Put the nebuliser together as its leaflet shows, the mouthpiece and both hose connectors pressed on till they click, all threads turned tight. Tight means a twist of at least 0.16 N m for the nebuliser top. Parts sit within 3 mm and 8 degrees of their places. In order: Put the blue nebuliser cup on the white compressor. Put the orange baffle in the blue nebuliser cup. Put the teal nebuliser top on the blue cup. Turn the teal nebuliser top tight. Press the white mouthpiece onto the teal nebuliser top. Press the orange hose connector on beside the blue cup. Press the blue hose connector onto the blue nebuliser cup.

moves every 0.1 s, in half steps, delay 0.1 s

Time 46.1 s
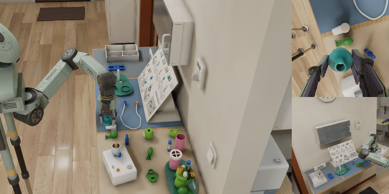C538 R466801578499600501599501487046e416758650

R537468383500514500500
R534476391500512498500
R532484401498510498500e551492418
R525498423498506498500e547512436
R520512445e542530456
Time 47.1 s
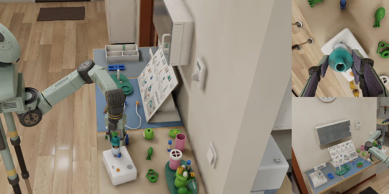C538 R478795540500600501596501474046e440756618

hold
R500502502
R500506502498500498500
R500510500
R500510500500500500500
R500512500
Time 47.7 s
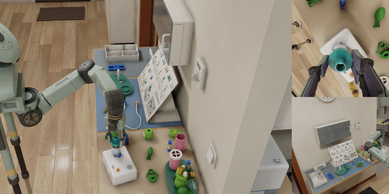C538 R479796540501600500597500474046e440757619

R500512498
R500512500
R500512500
R500512500
R500510500
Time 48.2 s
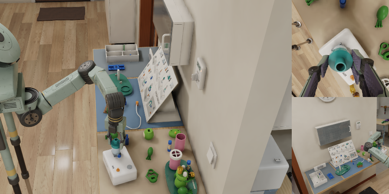C538 R479800540500600500597500474046e441758619

R500510500
R500512500
R500512500
R500506500
R500504500
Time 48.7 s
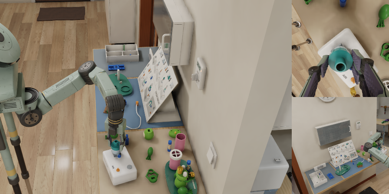C538 R479802540500600500597500474046e441759620

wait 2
R500504500500544500500
R500504500500590500500
R502504500500610502500e520542497
R502504500500608502500
R500504500500612500500
